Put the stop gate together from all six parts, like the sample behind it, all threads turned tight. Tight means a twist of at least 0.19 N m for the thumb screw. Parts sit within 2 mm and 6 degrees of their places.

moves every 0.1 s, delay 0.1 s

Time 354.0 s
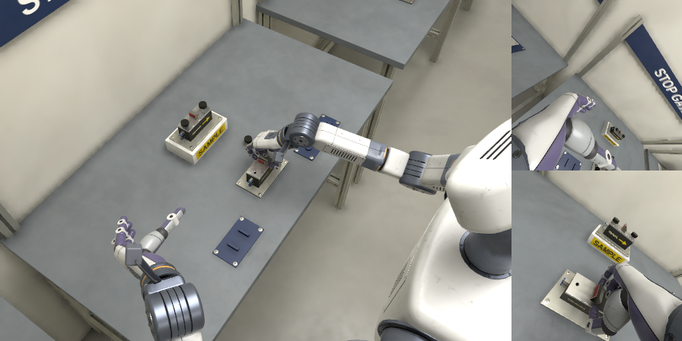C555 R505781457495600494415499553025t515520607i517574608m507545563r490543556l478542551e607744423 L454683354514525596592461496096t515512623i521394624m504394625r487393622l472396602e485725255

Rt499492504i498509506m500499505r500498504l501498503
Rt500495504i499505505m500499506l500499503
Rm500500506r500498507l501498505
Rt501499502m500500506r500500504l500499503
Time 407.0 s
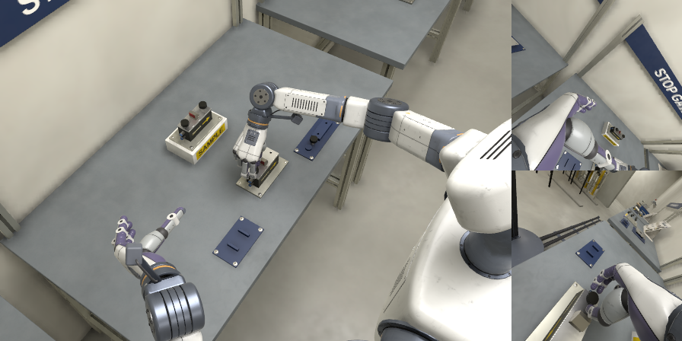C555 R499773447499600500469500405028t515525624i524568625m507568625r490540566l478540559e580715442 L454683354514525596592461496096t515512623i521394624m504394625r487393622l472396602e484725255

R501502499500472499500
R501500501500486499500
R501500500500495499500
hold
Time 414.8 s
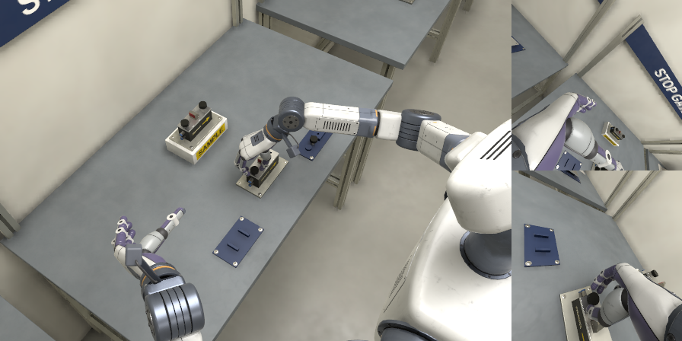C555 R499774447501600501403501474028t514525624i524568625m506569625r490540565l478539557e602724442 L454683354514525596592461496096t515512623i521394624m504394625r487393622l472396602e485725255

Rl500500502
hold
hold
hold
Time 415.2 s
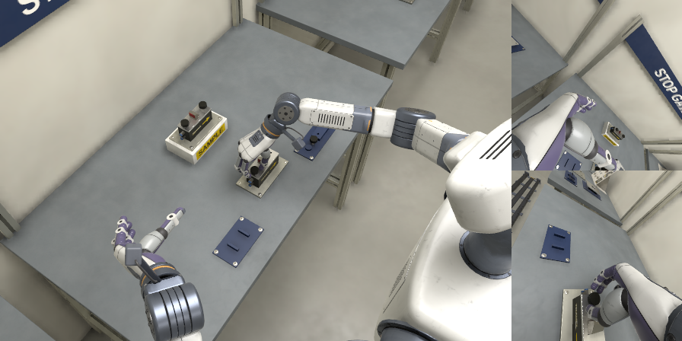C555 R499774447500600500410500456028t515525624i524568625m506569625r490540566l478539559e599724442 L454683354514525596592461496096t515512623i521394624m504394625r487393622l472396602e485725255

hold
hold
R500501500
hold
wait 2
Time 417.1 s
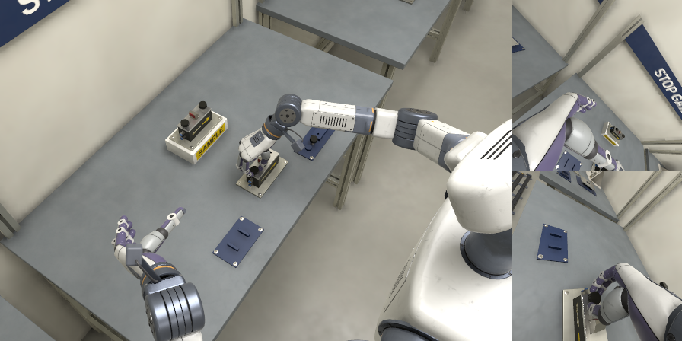C555 R499775447500600500406500465016t514530624i524560625m506562625r490540561l479540555e600724442 L454683354514525596592461496096t515512623i521394624m504394625r487393622l472396602e485725255

R499499500500524500500t506533486i498487495m499484493l500500498
R499499500500526500500t508534485m499483492r500501497l500500498
R498499501501527500500l500501498
R498499501501527500500t511533486i497490496r500501498
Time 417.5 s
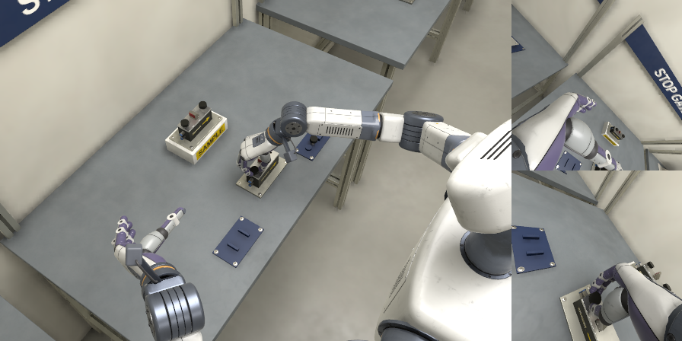C555 R499775446500600499400500498015t510530624i524558624m508563625r490540558l479540553e604726442 L454683354514525596592461496096t515512623i521394624m504394625r487393622l472396602e485725255

R499499502500527500500t512531488i497492497m497483492r500501498l500501499
R499499502500527500500t513528489i498493497m497484493l500501499
R499500503501527500500t514526490i498494497m497485493r499501499
R499500503501527500500t514525491i499495498r499502499
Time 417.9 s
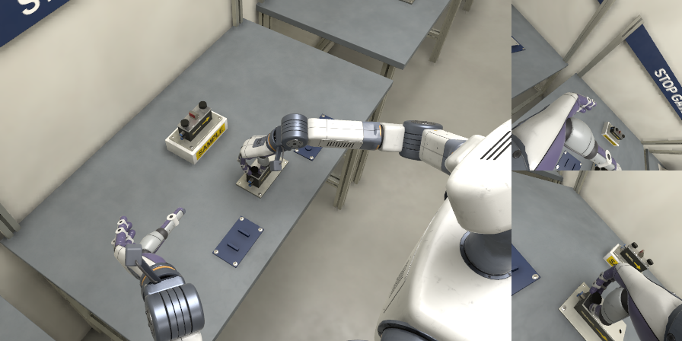C555 R499775446500600500406500535015t509530624i523558624m507563625r490542556l478541551e605730438 L454683354514525596592461496096t515512623i521394624m504394625r487393622l472396602e485725255

R500499503500528500500
R500499502500528500500t515526490i498493497
R499500501500527499500e484509488
R499500501500527499500t515528489i497491496
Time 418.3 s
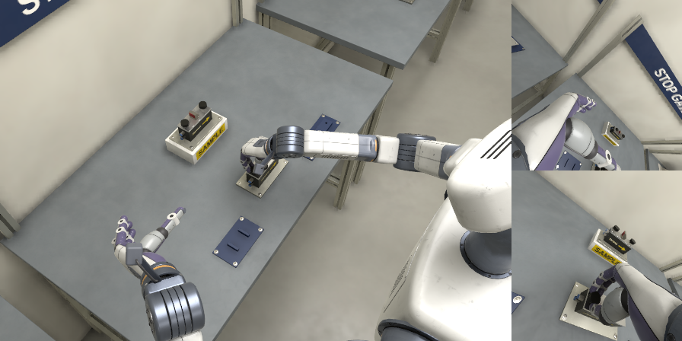C555 R499775447499600500426500567015t509531623i524560624m505562625r490543556l478541551e601736433 L454683355514525596592461496096t515512623i521394624m504394625r487393622l472396602e485725255

R499500501501527499500t516530487i497489496m500486493
R500500501501526499500t518531487m500485493
R500500501500523499500
R500500501500519500500t520531487i497489496
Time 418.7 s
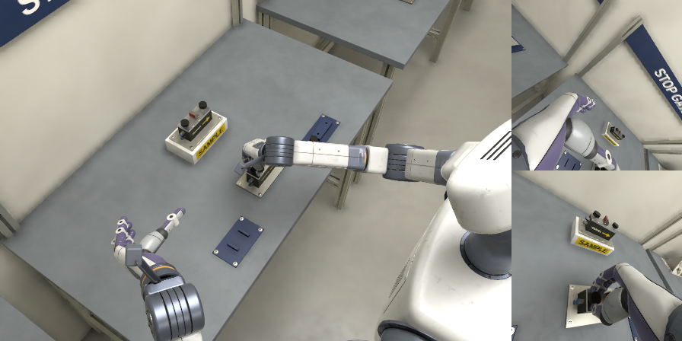C555 R498775447500600500454500589014t507531623i524559624m504562625r490543556l478541551e594739427 L454683354514525596592461496096t515512623i521394624m504394625r487393622l472396602e485725255

R500500501500515500500
R500500501500512499500t522529487i497490496m501486493
Rt521528488m501489495
Rt521527489
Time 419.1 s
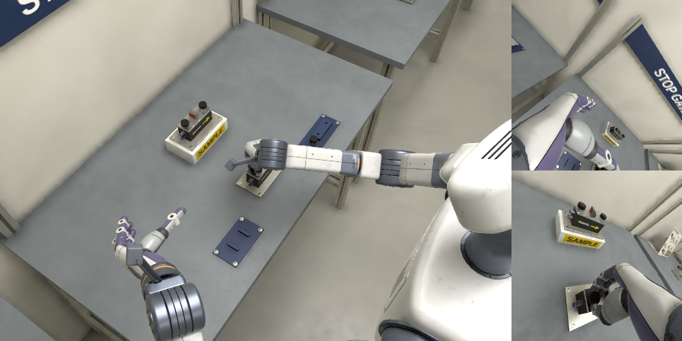C555 R499775447500600500472500596013t508532623i523560624m505560624r490543556l478541551e589741423 L454683354514525596592461496096t515512623i521394624m504394625r487393622l472396602e485725255

Rt520526490
hold
Rt517522493i498490497m500491496
Rt508509498i499496499m500496499
Rt500499500i500501500m500501500
Rt500498500i500503500m500503500
Rt501496500i500505500m500505500
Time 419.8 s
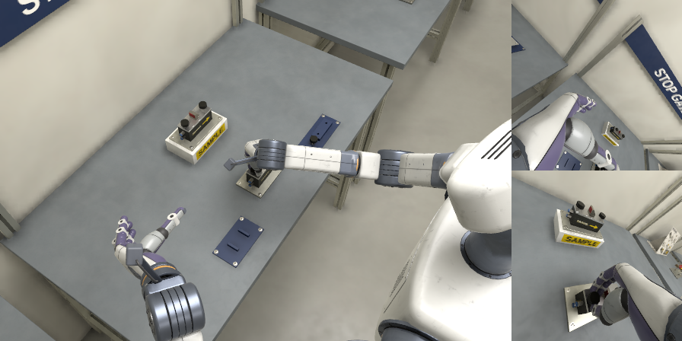C555 R499775447500600500473500596016t507530623i523561625m506561625r490543556l478541551e589740423 L454683354514525596592461496096t515512623i521394624m504394625r487393622l472396602e485725255

R499500499t505492500i500509500m500509500r500498504l500500502
Rt508493501i500506501r500499504l500499503
Rt507496501m500504501r500498507l501498506
Rt504500501r500500504l500499503
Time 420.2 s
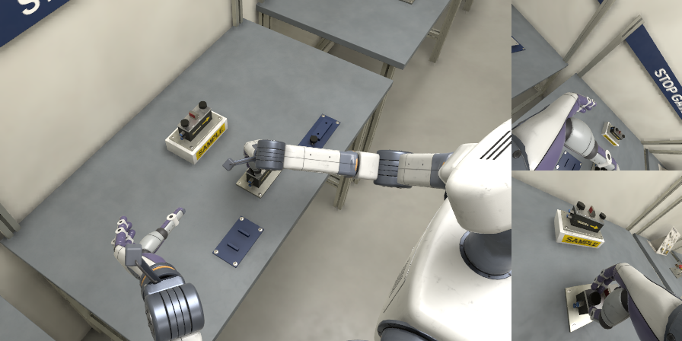C555 R498774447500600500473500596031t511523624i524569625m506569625r490542559l478541553e588740423 L454683354514525596592461496096t515512623i521394624m504394625r487393622l472396602e485725255

Rr500500503
Ri500501500r500500502l500500502
Rr500500502
Rr500500502
Rl501500502
Rt501503500i500498500m501499500r500499501l501499502
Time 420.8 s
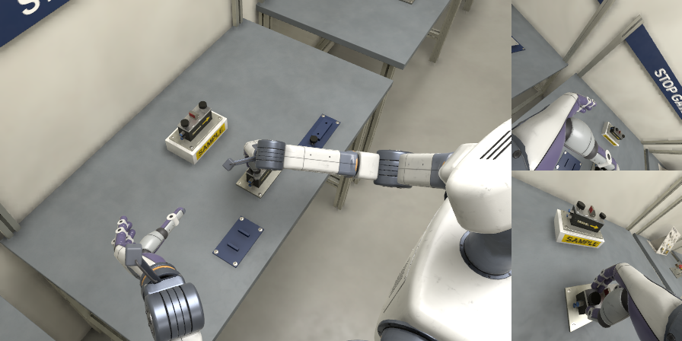C555 R498775447500600500473500596033t514523625i524570626m506570626r490541565l478540558e588740423 L454683354514525596592461496096t515512623i521394624m504394625r487393622l472396602e485725255

R500500500500498500500t501508499i500495499m500496499r500499500l501500500
R500500500500493500500t501503499i500498499m500498499r500499501l500500501
R500500500500483500500t500499500
R500499501500471500500i500501500m500501500e524491519
R501500500500456500500i500501501
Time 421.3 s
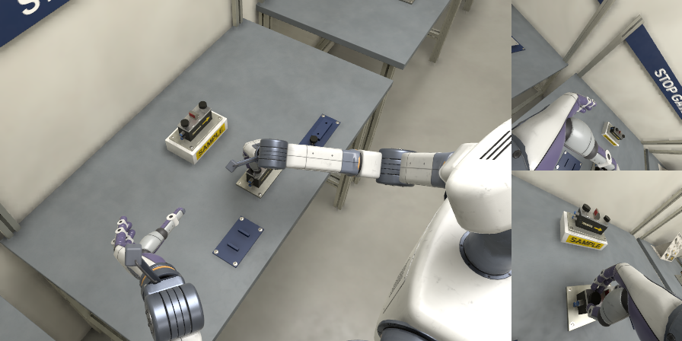C555 R498775447500600500462500592026t515526624i524568625m506568625r490540566l479539560e591740425 L454683354514525596592461496096t515512623i521394624m504394625r487393622l472396602e485725255

R501500500500445500500
R501500499499444501500
R501499500499448501500
R500499500499457501500
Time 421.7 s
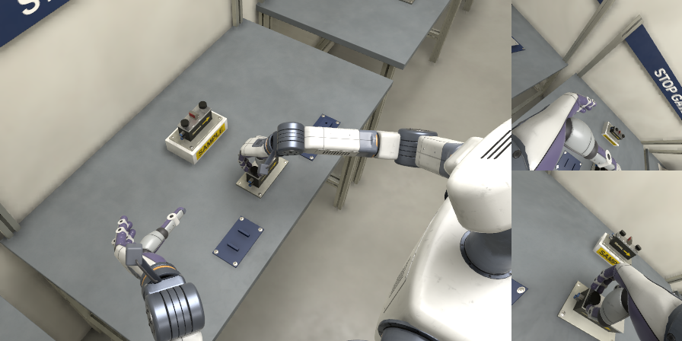C555 R499775447501600501411501546028t515525624i524569626m506568625r490540566l478539560e603732436 L454683354514525596592461496096t515512623i521394624m504394625r487393622l472396602e485725255

R500499500499468501500
R500499500499482501500
hold
hold
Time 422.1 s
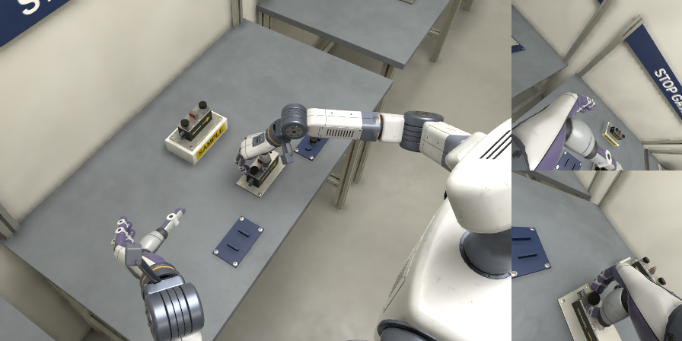C555 R499774447500600500400500500028t515525624i524569626m506568625r490540566l478539560e605726442 L454683354514525596592461496096t515512623i521394624m504394625r487393622l472396602e485725255

R500500500500500500500
hold
Rt500505500i500494500m500496501
hold
Rt500505500i500494500m500495500
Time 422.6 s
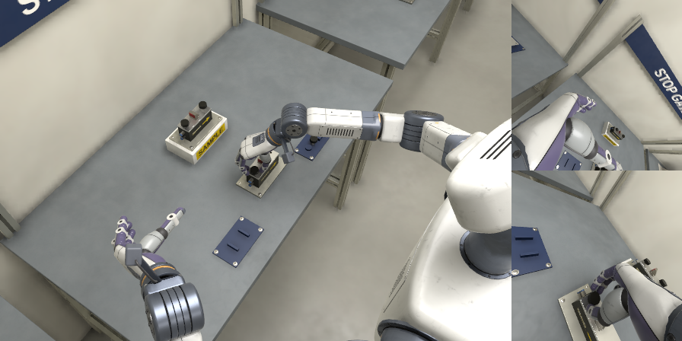C555 R499774447500600500400500499024t515527624i524566626m506566625r490540566l478539560e605725442 L454683354514525596592461496096t515512623i521394624m504394625r487393622l472396602e485725255

Rt500499500i500495500m500494500
Rt501509497i499495498m500496498r500500499l500500499
Rt502521493i498491496m500492496r500500497l501500497
Rt503527490i498489495m500490494
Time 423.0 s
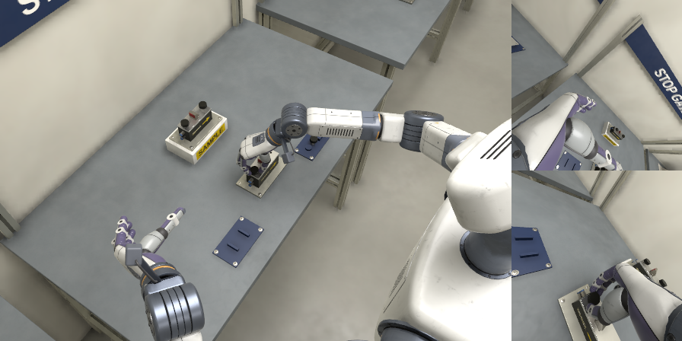C555 R499774447500600500400500499018t515528624i523561625m506562625r490540566l478539559e605725442 L454683354514525596592461496096t515512623i521394624m504394625r487393622l472396602e485725255

R500500500t502526491r500500497l501501497
R499500500500502500500i499488496r500500497l501500497
R499499500500505500500m499490496l500500498
R499499499500510500500t502526490i498488496m499489496r500500497l500500498
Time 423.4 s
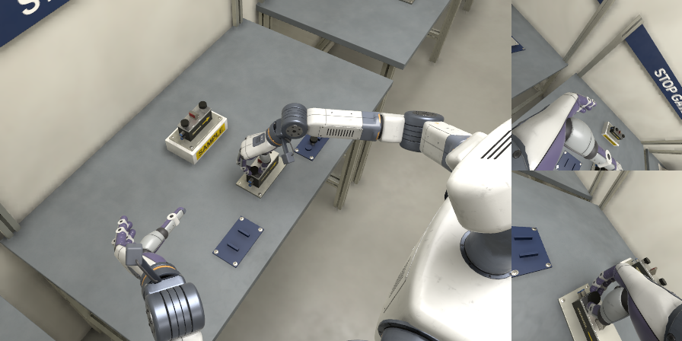C555 R499775447500600500400500501017t515530624i524561625m506562624r490540562l479540555e605726442 L454683354514525596592461496096t515512623i521394624m504394625r487393622l472396602e485725255

R499500499500515500500t503530488i497486495m499488495l500500498
R499500500500520500500t505533486i497485494m500486493r500501497l500501498
R499500500500523500500t506534485i497485494m500485493l500501498
R499500501500525500500t508534485r500501498l500501498
